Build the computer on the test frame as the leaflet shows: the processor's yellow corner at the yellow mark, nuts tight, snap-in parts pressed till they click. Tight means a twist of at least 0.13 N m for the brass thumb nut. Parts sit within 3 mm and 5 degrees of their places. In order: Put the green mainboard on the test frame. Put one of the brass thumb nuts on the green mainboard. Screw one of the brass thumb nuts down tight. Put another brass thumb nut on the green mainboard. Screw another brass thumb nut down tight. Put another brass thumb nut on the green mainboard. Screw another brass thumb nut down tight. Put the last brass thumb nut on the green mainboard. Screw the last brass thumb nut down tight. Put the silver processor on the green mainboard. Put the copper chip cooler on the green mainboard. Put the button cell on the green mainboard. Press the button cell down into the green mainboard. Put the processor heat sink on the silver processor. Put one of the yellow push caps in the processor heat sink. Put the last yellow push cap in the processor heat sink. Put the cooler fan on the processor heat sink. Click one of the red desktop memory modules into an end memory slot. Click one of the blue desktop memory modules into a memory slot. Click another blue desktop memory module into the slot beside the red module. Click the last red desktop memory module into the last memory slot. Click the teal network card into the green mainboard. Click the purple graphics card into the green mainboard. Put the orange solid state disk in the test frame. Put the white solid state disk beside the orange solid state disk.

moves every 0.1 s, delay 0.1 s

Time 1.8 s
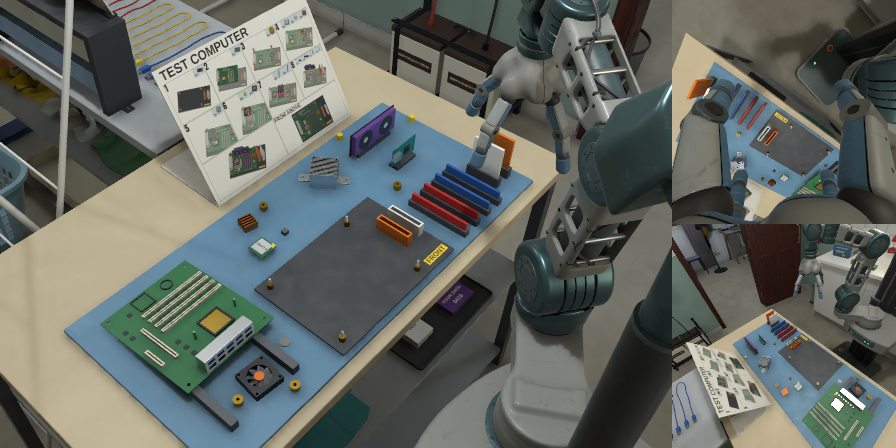C545 R577682487500600500423500436160t500407658i593500658m500593658r407500658e590638419

hold
B497500495
B491500483
B482501467
B474501453
R502499499 B468502443
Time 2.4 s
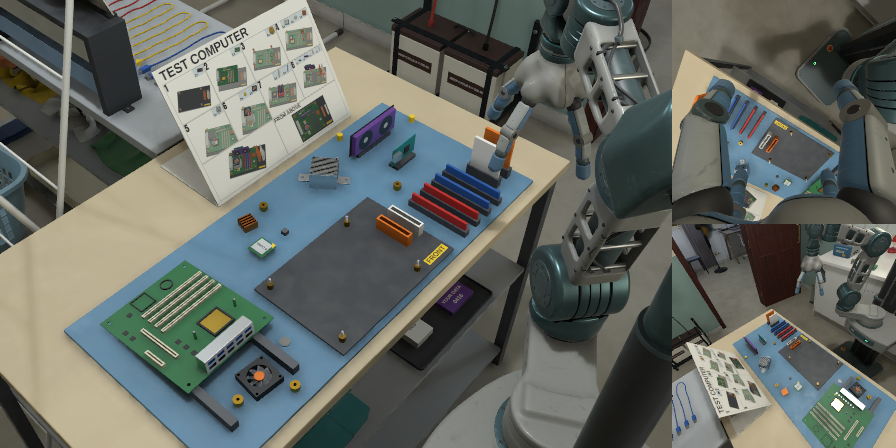C545 R588682483500600500419500442160t500407658i593500658m500593658r407500658e595638416

R501500499 B464502436
B463502433
B464502435
B466502440
B471502450
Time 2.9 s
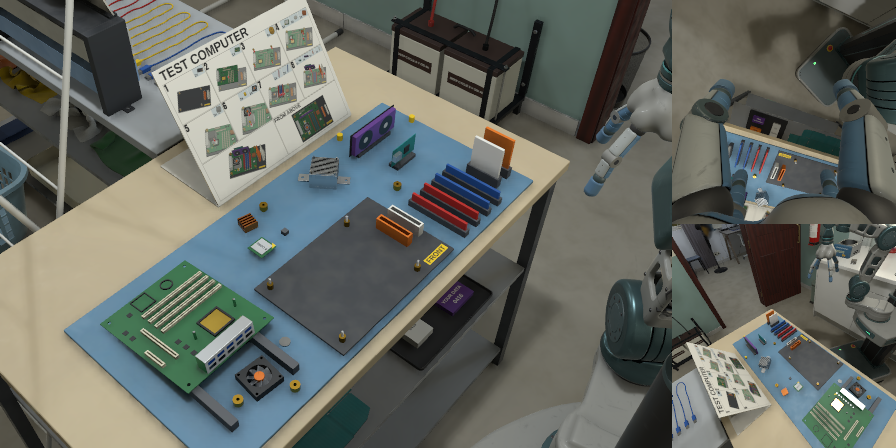C545 R625682463500600500407500463160t500407658i593500658m500593658r407500658e614638397

B479501463
B487501479
R498500502 B496500492
B504500490
B511500477
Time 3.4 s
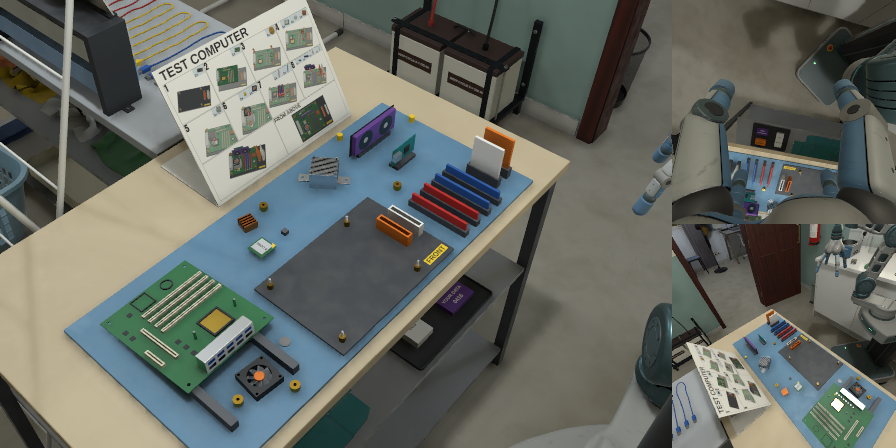C545 R638682453500600500404500473160t500407658i593500658m500593658r407500658e622638385

B516500460
B521499447
R501500500 B525499438
B528499433
B529498429
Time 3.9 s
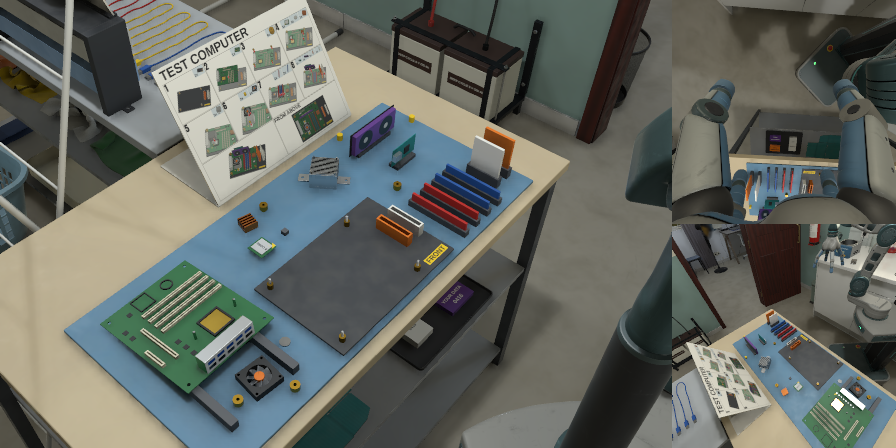C545 R653682456500600500400500490160t500407658i593500658m500593658r407500658e625638392

R501500500 B529498427
B528498432
R500500500 B526499440
B522499449
B516499460
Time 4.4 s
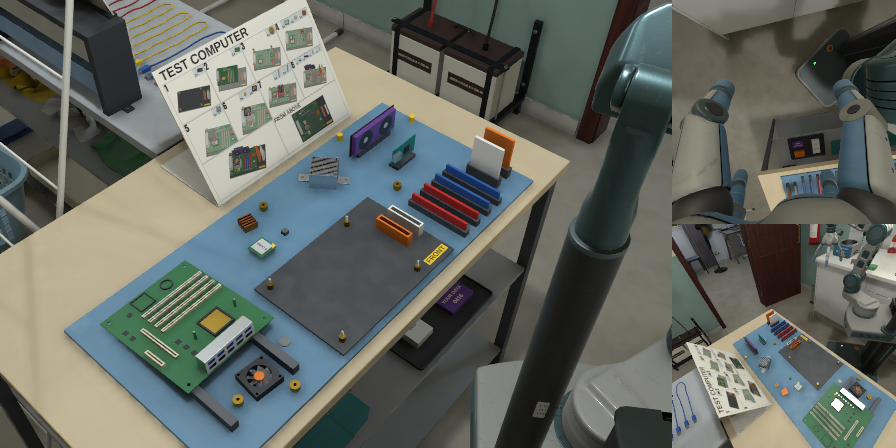C545 R676682456500600500401500516160t500407658i593500658m500593658r407500658e633638401

B510500474
R499500500 B505500491
R498500501 B502500504
B503500514
B506500523
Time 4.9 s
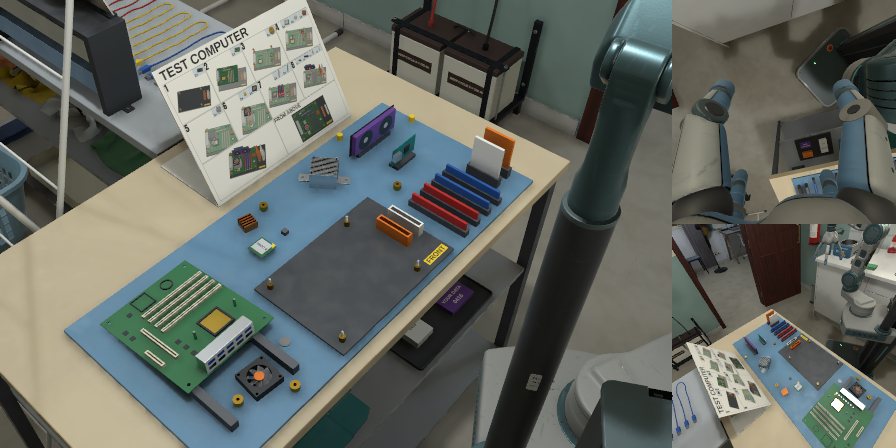C545 R681682455500600500402500522160t500407658i593500658m500593658r407500658e636638403

B509500531
B511500539
B512500547
B514501554
R499500501 B517501561
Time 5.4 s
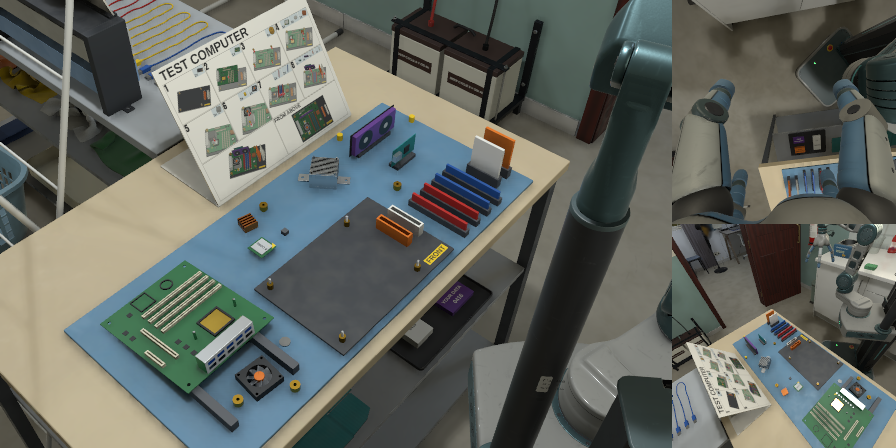C545 R670682472500600500400500507160t500407658i593500658m500593658r407500658e633638412

B519501565
B520501570
B521501574
B521501577
B522502578
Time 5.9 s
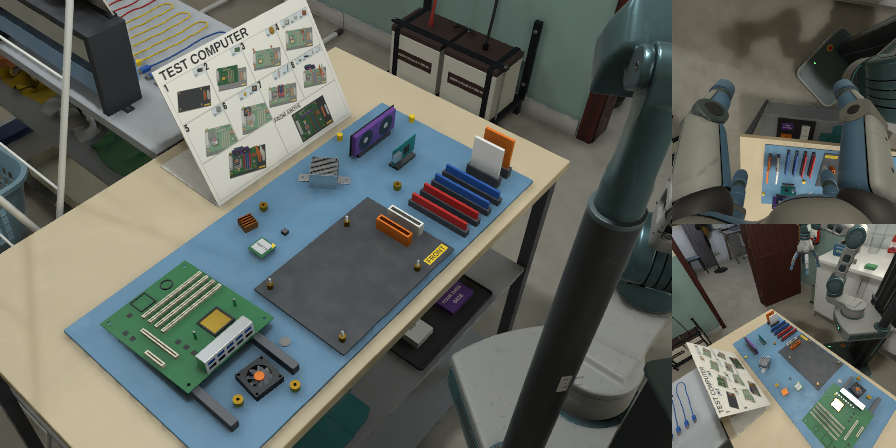C545 R644682497500600500402500480160t500407658i593500658m500593658r407500658e625638430

B522502580
B522502578
B522502576
B521502573
B520501570
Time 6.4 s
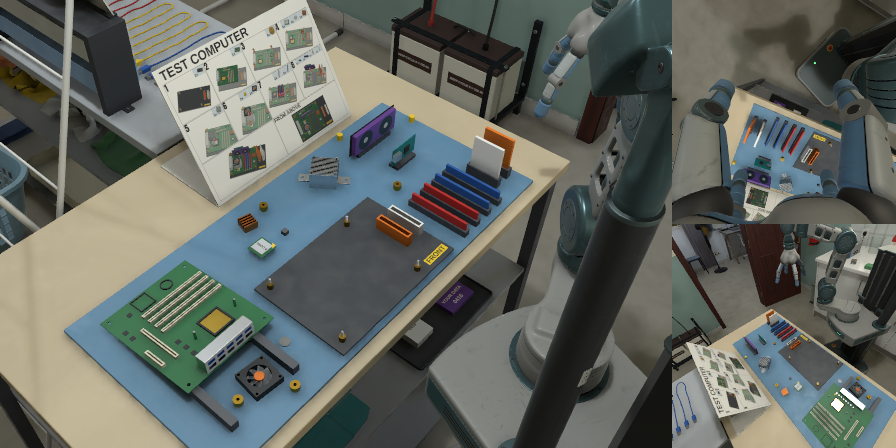C545 R607682517500600500413500451160t500407658i593500658m500593658r407500658e610638446

B519501565
B517501561
B515501555
B513501547
B511501539
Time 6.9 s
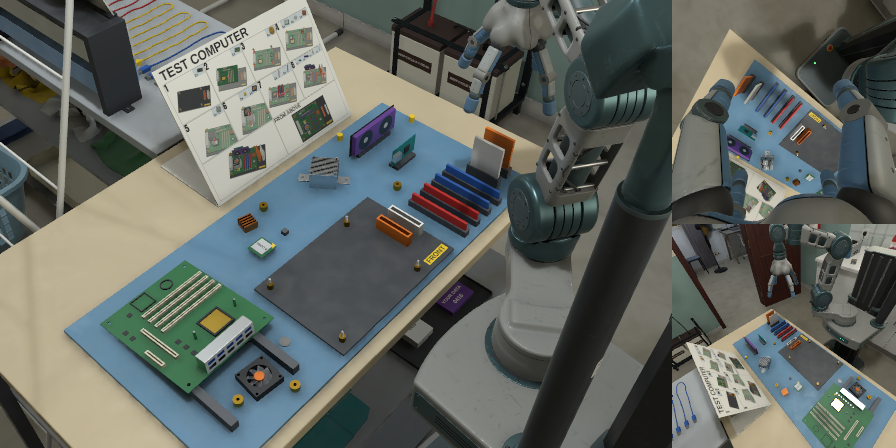C545 R576682523500600500427500432160t500407658i593500658m500593658r407500658e594638456

R501500500 B509501531
B506501522
B504500513
R502499500
hold
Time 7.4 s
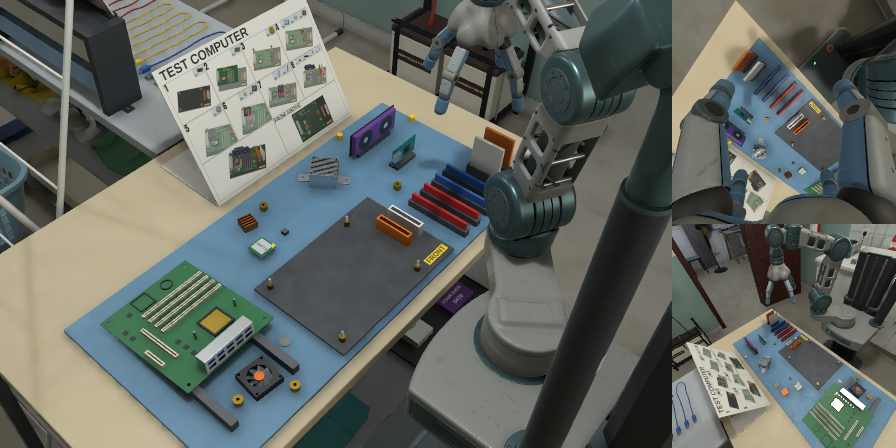C545 R564682524500600500433500426160t500407658i593500658m500593658r407500658e587638459

hold
hold
hold
R500497500
R500490500e500491500
R500482500e500482500
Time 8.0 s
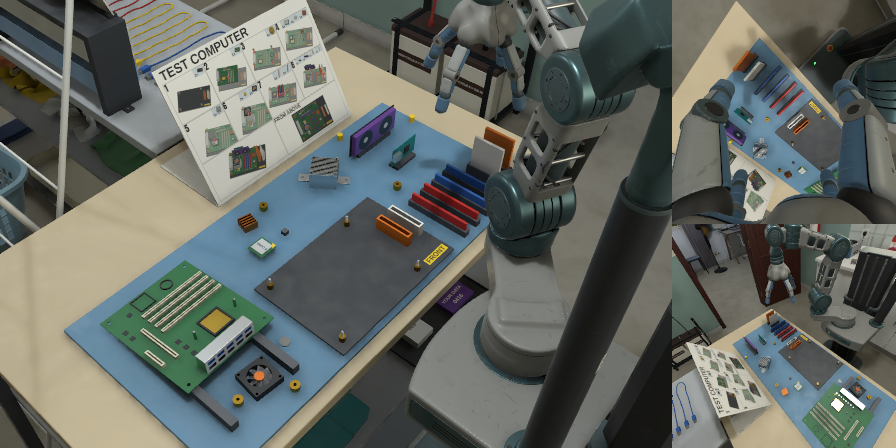C545 R564681524500600500433500426160t500407658i593500658m500593658r407500658e587638459

R500478500e500478500
R500479500e500479500
R500483500e500480499
R500491500e500488499
hold
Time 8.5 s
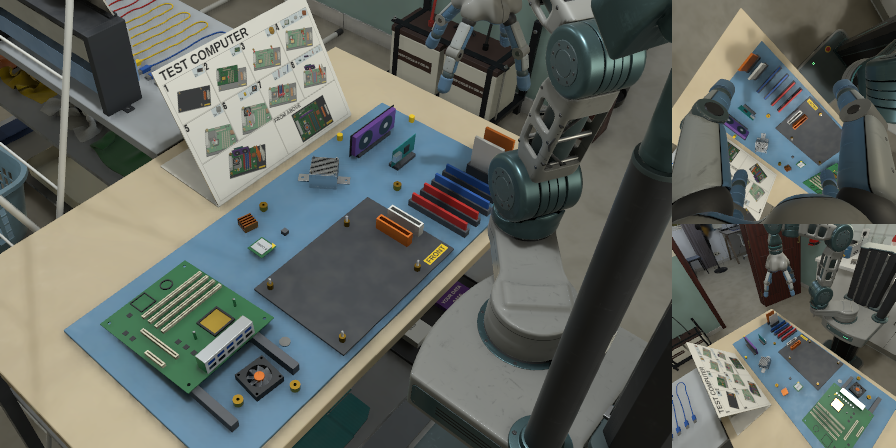C545 R564671524500600500433500426160t500407658i593500658m500593658r407500658e587627459

R500500500
hold
hold
R496495496500498500500t500509500i491500500m500491500r509500500
R490492491500496500500t500512500i488500500m500488500r512500500
R479498483500491500500t500511500i489500500m500489500r511500500
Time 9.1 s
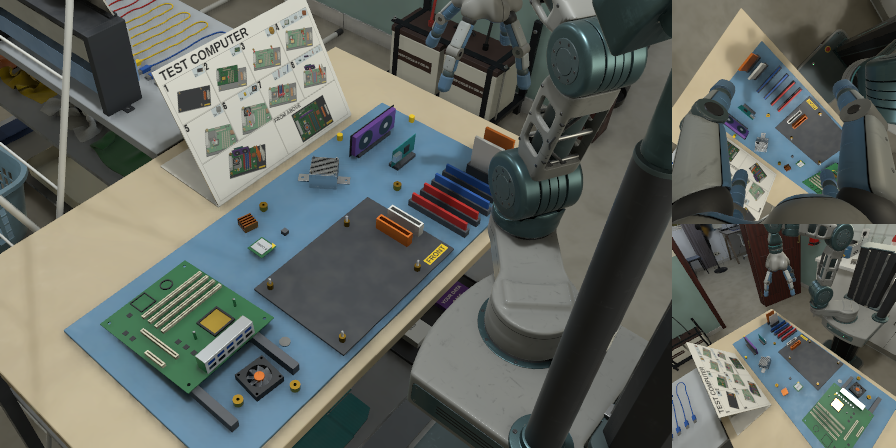C545 R564670523500600500434500425160t500409658i591500658m500591658r409500658e587627458

R469508475500487500500t500504500i497500500m500497500r503500500
R463517469500484500500t500503501i495500501m500495501r505500501
R459523466500483500500t500504500i497500500m500497500r503500500
R458526465499482500500t500503499i497500499m500497499r503500499
R458527464499482500500i498500499m500498499r502500499
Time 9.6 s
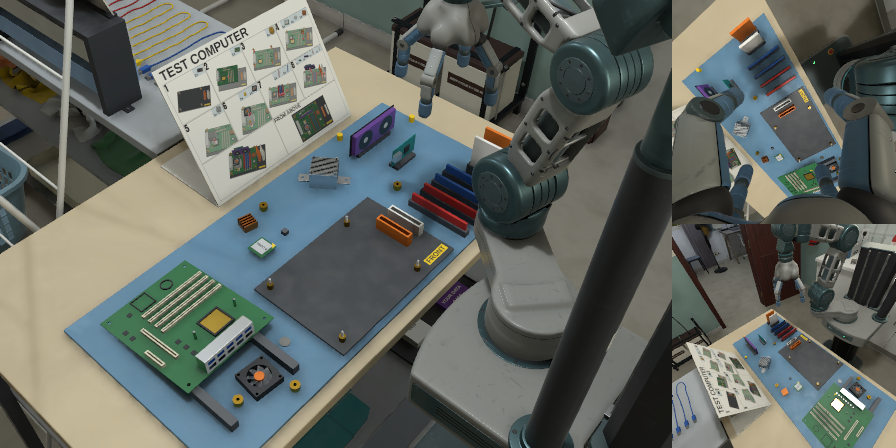C545 R548675510500600501453501412139t500421658i579500658m500579658r421500658e588629453

R458527465499482501500t500502500i497500500m500497500r503500500
R458528465500482501500t500501500i500500499m500500499r500500499
R457528465500481501500t500499500i499500500m500500499r501500500
R457527464500481500500t500499500i501500500m500501500r499500500
R458527464500482500500
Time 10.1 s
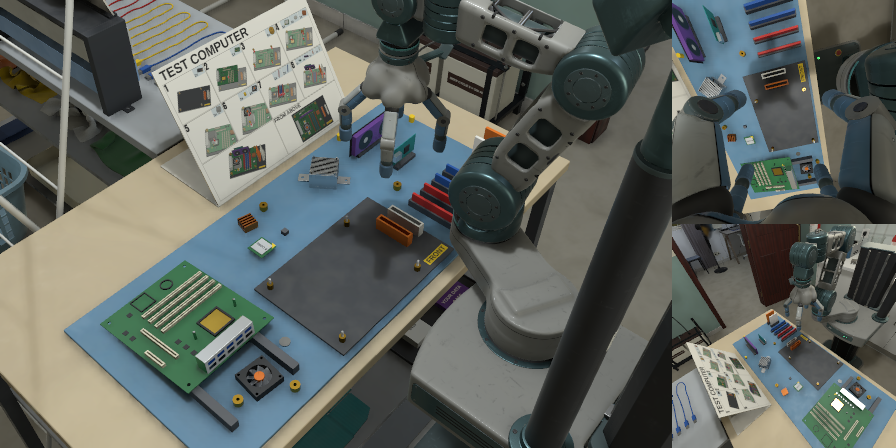C545 R525690491500600500485500401134t500424657i577500657m500577657r423500657e587631455

R458528465500482501500
R458528465499482501500m500499500
R458528464499482501500i499500500r501500500
R458527465499482501500
R457527465499482501500
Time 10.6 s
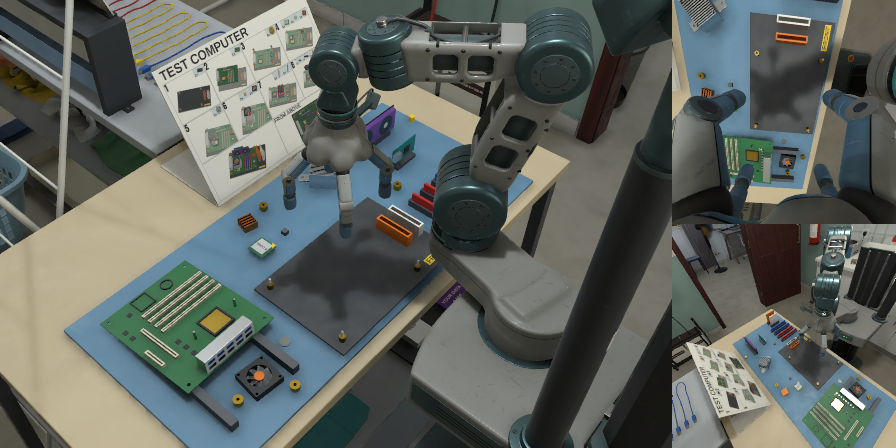C545 R503705472501600500519500402135t500423658i578500658m500577657r422500658e572627460

R457527465499482501500
R457528464498482500500
R457528464497482499500
R457528465497482499500
R458529466497483499500
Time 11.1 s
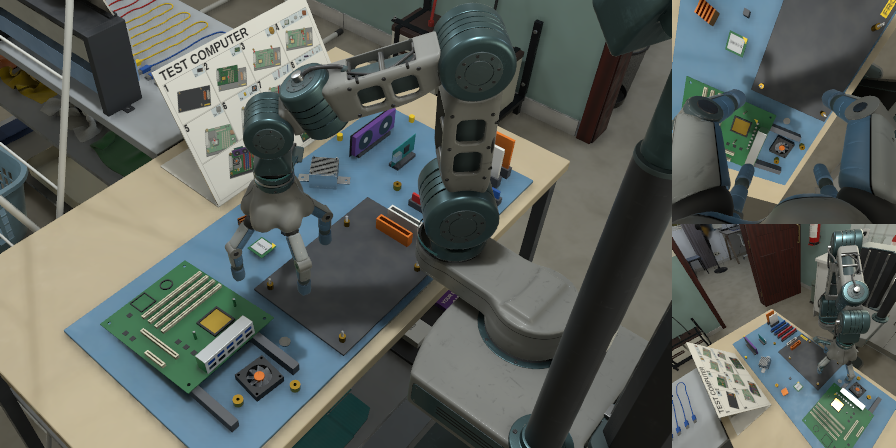C545 R480720453503600498550497414135t500423658i577500658m500577657r423500658e544626458

R459530467496483499500
R463530471496485499500
R470530476496488499500
R480526485497492500500
R489520493498496501500
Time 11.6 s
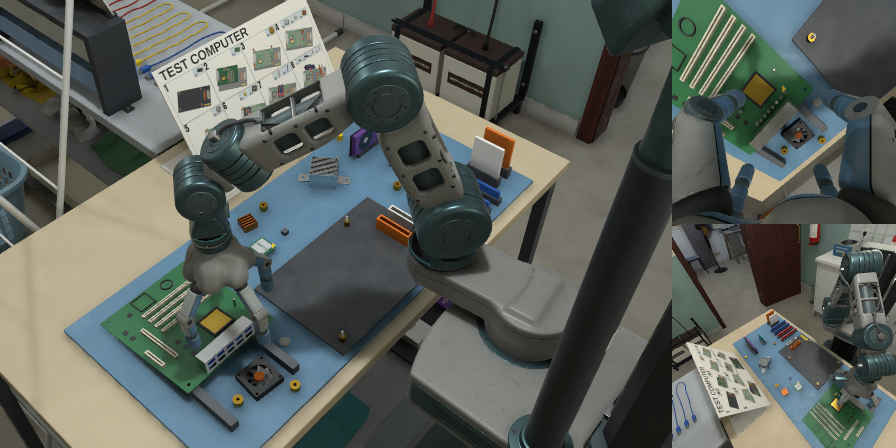C545 R460736437508599494573490432135t500423658i577500658m500577657r423500658e516633450

R496511498
hold
R500500500
hold
R500501500
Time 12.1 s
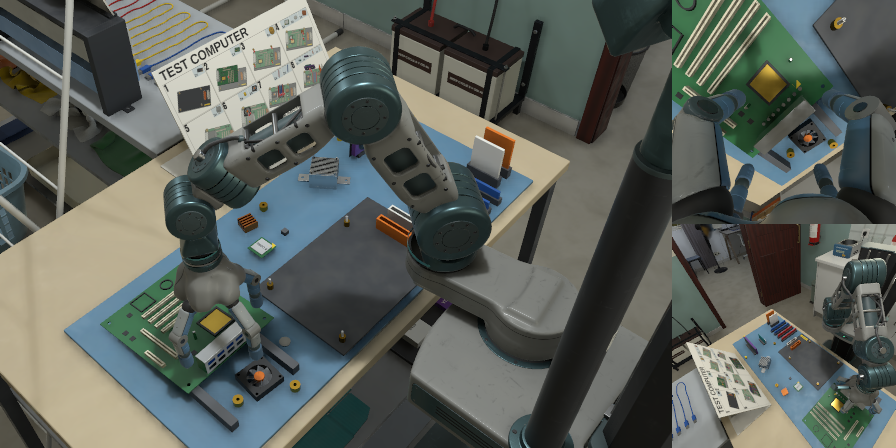C545 R458741435508599493575489435135t500423658i577500658m500577657r423500658e511635449

R500509500
R501516500
R500519500
R500516500
R500509500
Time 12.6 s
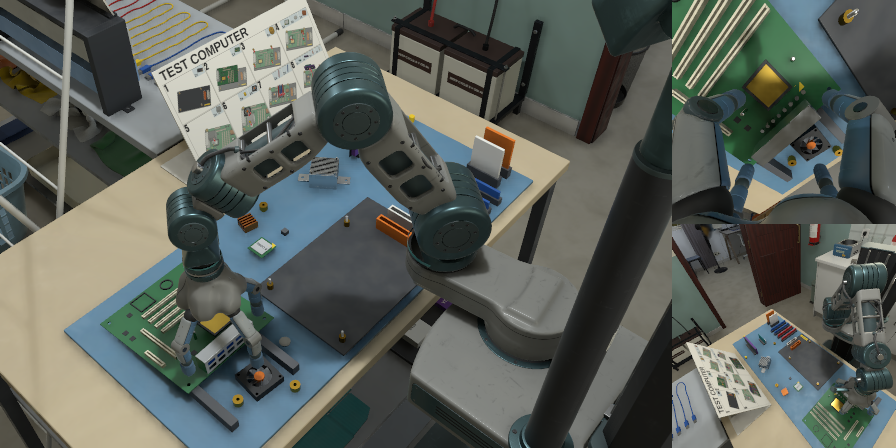C545 R457748435508599493575489435135t500423658i577500658m500577657r423500658e508637449

hold
hold
Rt500505500i495500500m500495500r505500500
hold
Rt500505500i495500500m500495500r505500500
Rt500505500i495500500m500495500r505500500
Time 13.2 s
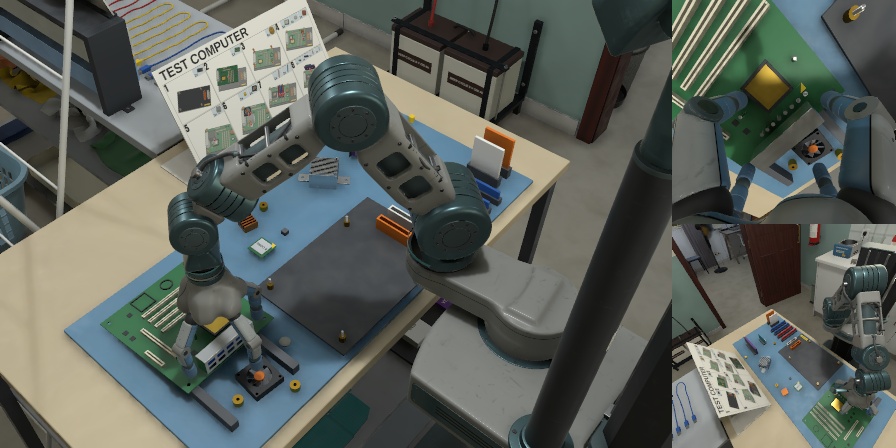C545 R458749435508599493575489435128t500427658i574500658m500573657r426500657e507638448

Rt500505500i495500500m500495500r505500500
Rt500505500i495500500m500495500r505500500
Rt500505500i495500500m500495500r505500500
Rt500505500i495500500m500495500r505500500
Rt500505500i495500500m500495500r505500500
